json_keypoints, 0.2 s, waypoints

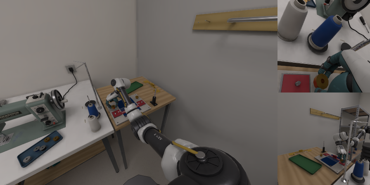R 615 -226 51, 0 0 -100, 55 83 0, 26, tips 14 25 124, 23 66 125, 6 66 125, -10 43 56, -22 41 51. Base. Head -38 35. Camera 63 -58 566, 65 -50 -58, -61 -79 0
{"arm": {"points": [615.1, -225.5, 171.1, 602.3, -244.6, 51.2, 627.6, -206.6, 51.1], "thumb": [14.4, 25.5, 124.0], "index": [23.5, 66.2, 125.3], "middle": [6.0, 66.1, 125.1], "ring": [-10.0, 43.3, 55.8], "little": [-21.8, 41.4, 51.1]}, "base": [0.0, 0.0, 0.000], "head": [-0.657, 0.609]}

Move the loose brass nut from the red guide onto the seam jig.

{"arm": {"points": [637.4, -229.0, 168.2, 626.7, -240.3, 48.3, 647.7, -217.6, 48.2], "thumb": [15.2, 40.3, 120.1], "index": [22.5, 58.4, 123.3], "middle": [5.7, 59.5, 123.1], "ring": [-10.1, 43.6, 55.5], "little": [-21.4, 41.4, 51.2]}, "base": [-0.1, -0.1, 0.000]}
